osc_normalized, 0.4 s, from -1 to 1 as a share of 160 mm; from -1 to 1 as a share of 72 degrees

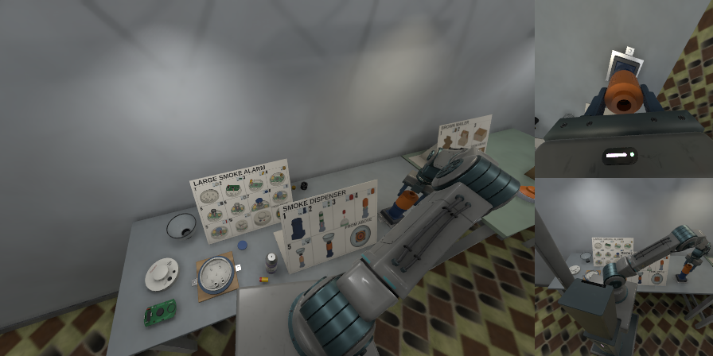R 460 -518 155, 1 0 -100, -82 -58 -1, 58. Base. Camera 3 143 806, 70 -6 -72, -9 -100 0

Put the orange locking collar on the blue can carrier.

[0.002, 0.011, 0.025, 0.000, 0.000, 0.000, 0.12, 0.000, 0.000, 0.000]
